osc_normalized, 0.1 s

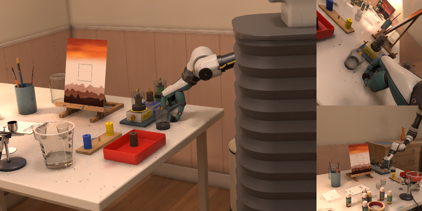R 337 -386 748, 0 0 -100, 97 -26 0, 11, tips 15 34 123, 24 60 125, 6 60 124, -10 43 56, -22 42 51. Base. Camera 205 1306 1338, 10 -95 -31, -99 -9 -6

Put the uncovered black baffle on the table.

[0.010, -0.007, 0.081, 0.001, 0.000, 0.014, 0.35, 0.000, 0.000, 0.000, 0.000, 0.000, 0.000, 0.000, 0.000, 0.000, 0.000, -0.004, 0.014, 0.003, -0.004, 0.013, 0.000, 0.000, 0.000]
